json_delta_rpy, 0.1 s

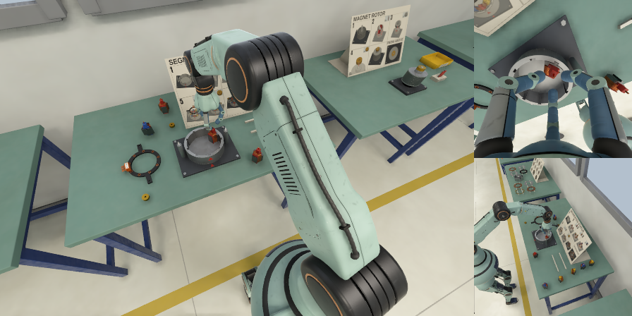R 604 102 120, -6 -2 -100, -83 -55 6, 31, tips 0 -23 147, 20 12 147, -21 12 147. Base. Camera 36 187 697, 53 -18 -83, -32 -95 0

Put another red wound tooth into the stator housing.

{"arm": {"position": {"x": -9.4, "y": -9.6, "z": 5.2}, "grip": 0.21}}
